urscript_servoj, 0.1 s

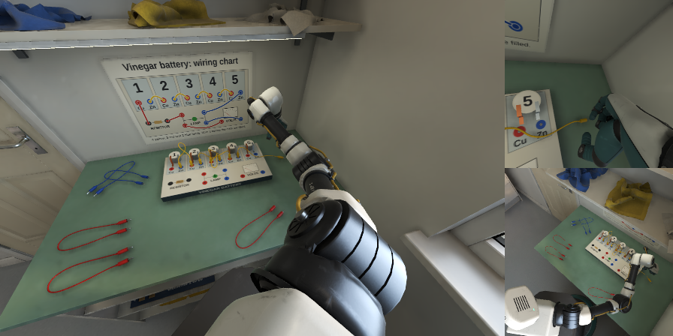R joints 28 55 76 26 -101 64, 402 -653 996, -8 22 -97, 11 -97 -23, 14, tips 17 27 107, 18 67 108, 6 44 74, -10 40 66, -21 39 60. Torso joints 380. Base. Head -50 45. Camera 52 -69 1483, 44 -54 -72, -77 -64 1
servoj([0.4844, 0.9596, 1.3191, 0.4553, -1.7637, 1.1125])
rq_move(219)
set_thumb([0.017, 0.027, 0.107])
set_index([0.018, 0.067, 0.108])
set_middle([0.006, 0.044, 0.074])
set_ring([-0.010, 0.040, 0.066])
set_little([-0.021, 0.039, 0.060])
set_torso([0.380])
set_base([0.000, 0.000, 0.0000])
set_head([-0.8813, 0.7848])

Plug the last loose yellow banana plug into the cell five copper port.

servoj([0.3586, 0.9968, 1.4073, 0.4114, -1.7566, 1.4859])
rq_move(220)
set_middle([0.006, 0.044, 0.075])
set_base([0.000, 0.000, 0.0001])
